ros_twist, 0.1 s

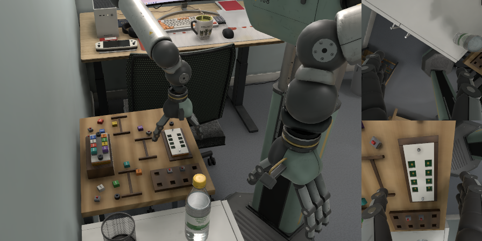R 335 -179 874, 0 -1 -100, -89 46 -1, 126, tips 0 -75 145, 23 75 146, 0 74 146, -23 75 146. L 484 309 1095, 0 0 -100, 0 -100 0, 126, tips 0 76 145, 23 -74 147, 0 -74 147, -23 -74 147. Camera 935 525 1629, -53 -60 -60, -76 65 1

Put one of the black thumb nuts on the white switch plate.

right_twist: {linear: {x: -0.016, y: -0.028, z: 0.004}, angular: {x: 0.00, y: 0.01, z: 0.52}}
right_gripper: {position: 0.126}
right_thumb: {thumb_x: 0.000, thumb_y: 0.041, thumb_z: -0.007}
right_index: {index_x: 0.000, index_y: -0.031, index_z: 0.004}
right_middle: {middle_x: 0.000, middle_y: -0.053, middle_z: 0.000}
right_ring: {ring_x: 0.000, ring_y: -0.037, ring_z: -0.006}
left_twist: {linear: {x: 0.000, y: 0.000, z: 0.000}, angular: {x: 0.00, y: 0.00, z: 0.00}}
left_gripper: {position: 0.126}
left_thumb: {thumb_x: 0.000, thumb_y: 0.000, thumb_z: 0.000}
left_index: {index_x: 0.000, index_y: 0.000, index_z: 0.000}
left_middle: {middle_x: 0.000, middle_y: 0.000, middle_z: 0.000}
left_ring: {ring_x: 0.000, ring_y: 0.000, ring_z: 0.000}
